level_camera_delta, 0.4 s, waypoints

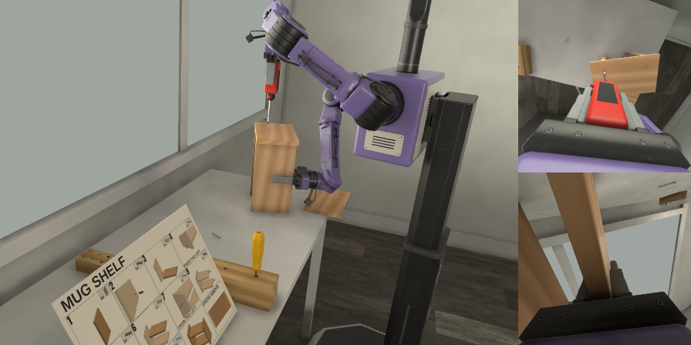R 103 556 1496, -100 -1 -4, 4 0 -100, 22. L 59 197 1494, 0 100 0, 27 0 96, 46. Base. Camera 1458, 3 34 94, 100 -7 0

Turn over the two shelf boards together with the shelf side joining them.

R499500501500500499478 L500503500500500500490 B500500500
